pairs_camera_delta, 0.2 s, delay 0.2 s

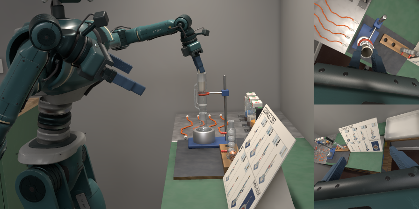R -55 -59 949, 79 40 46, 28 44 -86, 110. L 183 -149 1830, 37 89 26, 21 19 -96, 25. Base. Camera 580, -6 -98 -20

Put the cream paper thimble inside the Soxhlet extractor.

L: position x=+1 y=+0 z=-1 rotation rx=-0.3 ry=-0.1 rz=+0.4 grip=+12 | base forward=+0 left=+0 turn_left=+0.0
